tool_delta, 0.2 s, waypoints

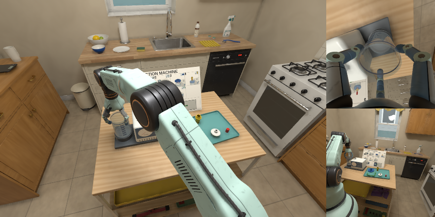R -231 549 523, 1 100 -1, -82 1 58, 82, tips 0 -51 146, 42 23 146, -42 23 146. Base. Camera 704, 0 67 74, 100 0 0

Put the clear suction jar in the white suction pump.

R500500512500500500485t500532493i459476483m541476483 B500500500
